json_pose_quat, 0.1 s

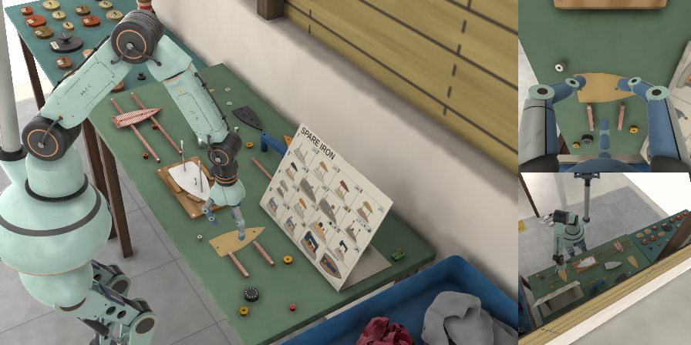R 301 -319 59, 1 0 -100, 81 -59 1, 77, tips 0 -40 147, 26 15 147, -60 35 147. Base. Camera -374 -1370 1246, 46 62 -63, 80 -60 0
{"arm": {"position": [0.301, -0.319, 0.059], "rotation": [0.001, 0.891, 0.454, 0.005], "gripper": 0.077, "thumb": [0.000, -0.040, 0.147], "index": [0.026, 0.015, 0.147], "middle": [-0.060, 0.035, 0.147]}, "base": [0.000, 0.000, 0.000]}

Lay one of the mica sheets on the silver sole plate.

{"arm": {"position": [0.301, -0.319, 0.056], "thumb": [0.000, -0.039, 0.147]}}
